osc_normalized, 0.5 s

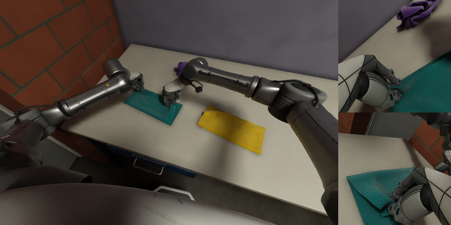R 583 101 853, -1 1 -100, -30 95 1, 0, tips 18 49 131, 23 65 136, 6 61 135, -12 56 132. L 647 304 845, -3 0 -100, -98 20 3, 0, tips 19 -50 132, 29 -59 136, 6 -59 135, -11 -53 131. Base. Head 12 55. Camera 127 17 1437, 56 12 -82, 21 -98 0

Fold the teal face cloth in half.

[0.002, -0.002, -0.001, -0.012, -0.002, 0.054, 1.00, 0.001, -0.012, 0.010, 0.005, 0.006, 0.007, -0.001, 0.004, 0.008, 0.000, 0.000, 0.000, -0.001, -0.003, 0.000, 0.000, 0.000, 0.000, 1.00, -0.006, 0.019, 0.013, 0.000, 0.000, 0.000, 0.000, 0.000, 0.000, 0.000, 0.000, 0.000, 0.000, 0.000, 0.000, 0.000, 0.000]
